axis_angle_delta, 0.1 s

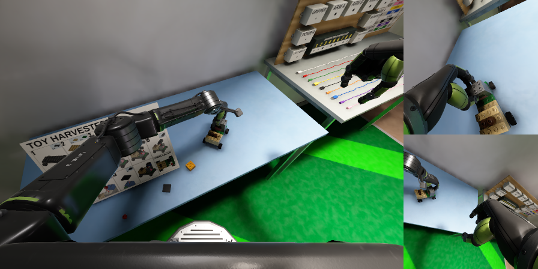R 399 -360 1173, -1 0 -100, 99 17 -1, 27, tips 15 17 124, 15 76 125, 6 43 74, -10 41 66, -21 39 60. L 591 -86 846, 1 -2 -100, -91 41 -1, 25, tips 16 -25 124, 26 -64 125, 7 -65 125, -10 -43 56, -22 -42 51. Base. Head 0 54. Camera 92 -1 1417, 59 0 -81, 0 -100 0

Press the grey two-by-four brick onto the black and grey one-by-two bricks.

right position: 0.3 -0.1 -0.1; rotation: 0.16 0.98 -0.11 0.1; gripper: 2.7; thumb: 0.0 0.0 0.0; index: 0.0 0.0 0.0; middle: 0.0 0.0 -0.1; ring: 0.0 0.0 -0.1; little: 0.1 0.0 0.0
left position: -0.3 0.0 0.1; rotation: 0.45 0.83 -0.33 0.7; gripper: 1.2; thumb: 0.0 -0.4 -0.1; index: -0.1 0.2 0.0; middle: -0.1 0.2 0.0; ring: 0.0 -0.1 0.0; little: 0.0 0.0 0.0
base: 0.0 0.0 0.0
